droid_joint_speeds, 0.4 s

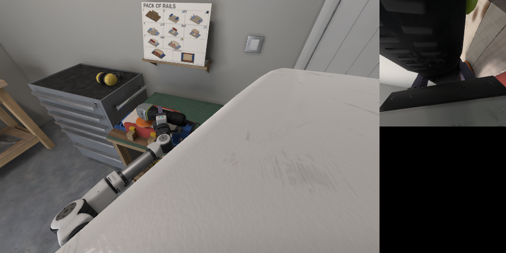R joints -11 63 94 104 24 -54 5, 742 -477 180, 77 -63 -1, 0 2 -100, 61. Torso joints 667. Base. Head -52 42. Camera 222 -66 665, 46 -58 -67, -79 -62 0

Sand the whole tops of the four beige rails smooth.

[-0.04, 0.04, -0.04, -0.07, -0.10, 0.12, -0.02, 0.54, 0.001, 0.000, 0.000, 0.000, 0.00, 0.00]
